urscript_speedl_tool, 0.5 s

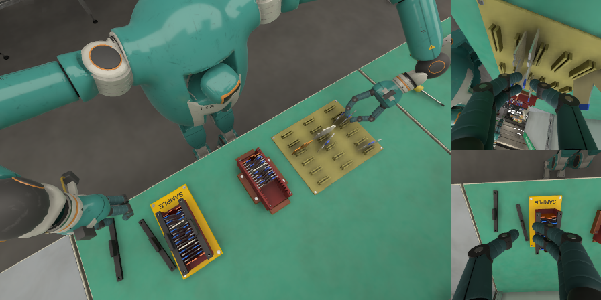R -266 478 22, 0 100 0, 85 0 53, 21, tips 0 -20 145, 12 18 147, -12 18 147. L 438 643 376, -63 74 -26, 61 26 -75, 12, tips 0 15 146, 12 -14 146, -12 -14 146. Base. Camera 713, -3 93 36, 100 3 0

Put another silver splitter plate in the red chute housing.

speedl(in_tool([0.000, 0.000, 0.000, 0.00, 0.00, 0.00]), a=5) # right
rq_move(211) # right
set_thumb([0.000, 0.000, 0.000]) # right
set_index([0.000, 0.000, 0.000]) # right
set_middle([0.000, 0.000, 0.000]) # right
speedl(in_tool([0.003, 0.001, 0.005, 0.00, 0.00, 0.00]), a=5) # left
rq_move(241) # left
set_thumb([0.000, -0.010, 0.000]) # left
set_index([0.000, 0.008, 0.000]) # left
set_middle([0.000, 0.009, 0.000]) # left
set_base([0.000, 0.000, 0.000])
